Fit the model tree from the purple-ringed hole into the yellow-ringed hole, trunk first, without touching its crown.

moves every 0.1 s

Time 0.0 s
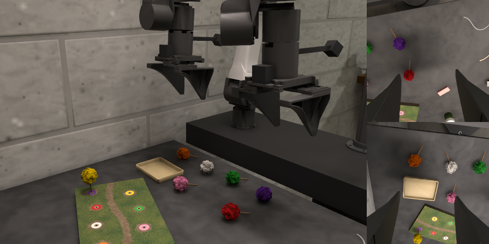C518 R506552455500600499565499424075 L549551395499600500562501421075

R500500500500500500497
R492501496501495502500 L502500498
R479502491503488505496 L505500495
R466505485505478508500 L510500488
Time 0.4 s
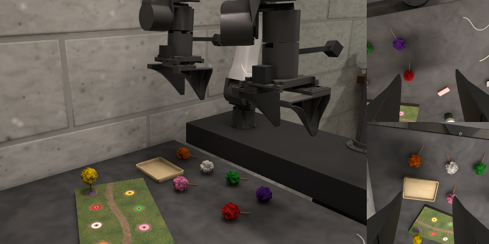C518 R506553455501600501567500426069 L549552395500600500562500421075

R453507479508467511497 L517499480
R445508473509459514500 L522496471
R442508471511455514500 L524491463
R442508469513453514500 L527491459
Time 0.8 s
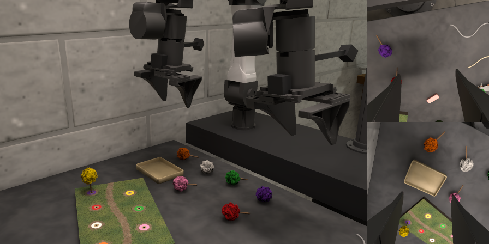C518 R495555449493599508587510451066 L556553388503600499563498423075

R443509465515452513495 L528493458
R445510462516452513500 L528496461
R446510458518451512497 L525498465
R449512454519452511500 L520498471
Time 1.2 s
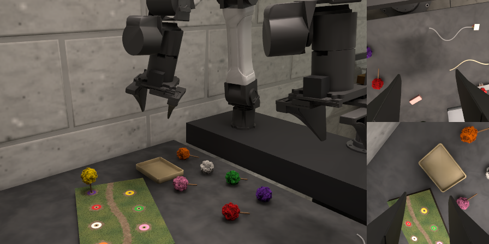C518 R483559440480597516597521493058 L565552377502600500564498423075

R450513451520452510497 L514498478
R454515448521453510500 L509498485
R458517446522453509497
R462519444523454509500
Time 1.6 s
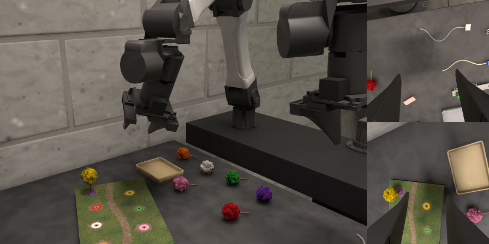C518 R473565427467592522590523536052 L568552373501600500563499422075

R466521441524454508500
R470522442524457508500
R475521445524460507495
R480521451522464507500
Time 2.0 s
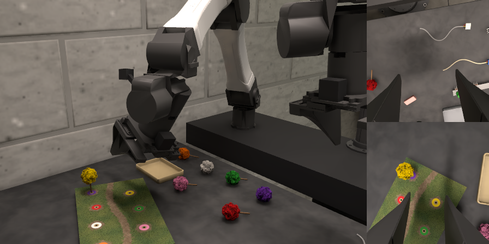C518 R467572412455585526569515570047 L568552372501600500562499422075

R484519458520469506497
R488517466517475505500
R490515473514480504500
R492512479511486504500
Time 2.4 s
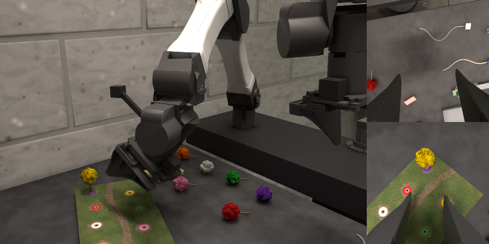C518 R465578405448580528552504585044 L568552372501600500562499422075

hold
hold
hold
R495501493
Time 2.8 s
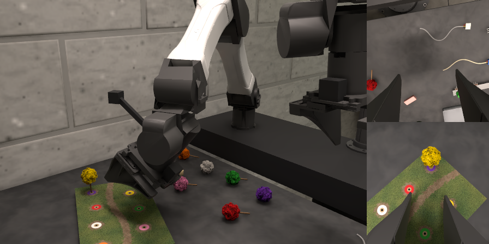C518 R464579403446579529548500588044 L568552372501600500562499422075

R490506501503498502500
R485512510505500501500
R478516516506500500500
R473520520508500500500
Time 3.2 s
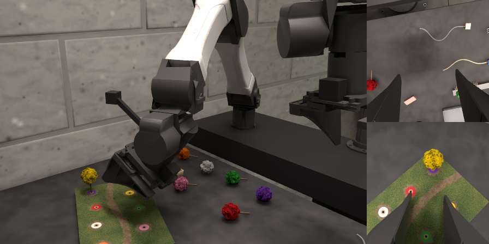C518 R462579404446579530548500588044 L568552372501600500562499422075

R467521520509499501500
R466521516509498502496
R473525515510497501500
R481530515510497500500
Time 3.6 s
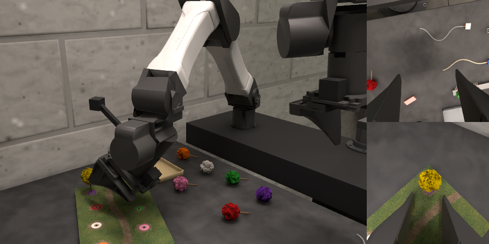C518 R454584409446577534549495587040 L568552372501600500562499422075

R488529513509497500500
R492526511
R494521509
R495514506
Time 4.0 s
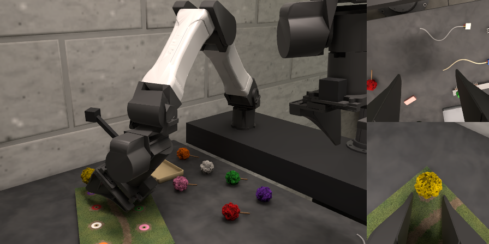C518 R452589411446576536547491588040 L568552372501600500562499422075

R496507503502499501500
R498503501501500501500
R499502501
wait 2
R498505502498501499500
R497508503496502498500
R495511503494502498500
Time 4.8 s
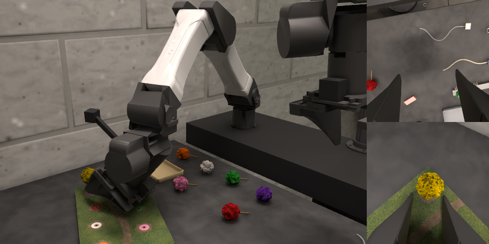C518 R452589411446576536547492588040 L568552372501600500562499422075

R495513503493502498500
hold
hold
R498503499497500499500
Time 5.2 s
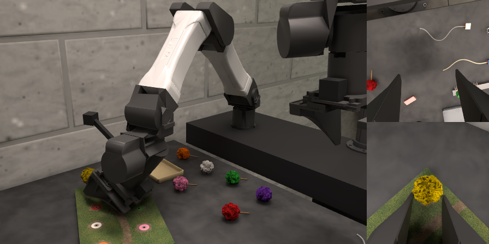C518 R451591412447578534549495587040 L568552372501600500562499422075

R498499498499500500500
hold
R499498499
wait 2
R500500498498500498487
R502501496497500497500
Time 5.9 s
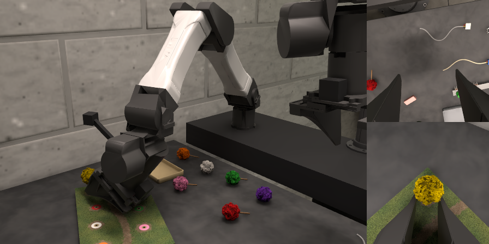C518 R451591411447578534549495587027 L568552372501600500562499422075

R502502496
hold
hold
hold
R500498498499500499500
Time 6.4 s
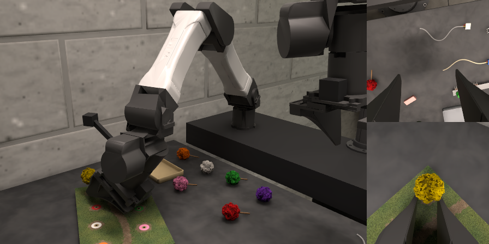C518 R451592411448579533549496587027 L568552372501600500562499422075

R499497498
R499497498499500500500
hold
hold
R499496498500500500479
R498496499
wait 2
